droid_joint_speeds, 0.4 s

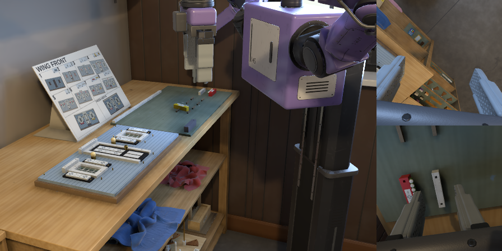R joints 56 124 78 86 100 63 -122, 113 -729 75, 1 0 -100, 82 -57 0, 44. L joints 164 62 41 114 -14 -121 81, 401 300 396, 0 0 -100, 0 100 0, 94. Torso joints 825. Base. Camera 610 1091 600, -22 -90 -37, -97 24 -1

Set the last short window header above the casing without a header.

[0.02, 0.00, -0.02, -0.04, 0.01, 0.01, -0.04, 0.53, 0.00, 0.00, 0.00, 0.00, 0.00, 0.00, 0.00, 0.00, 0.000, 0.000, 0.000, 0.000]
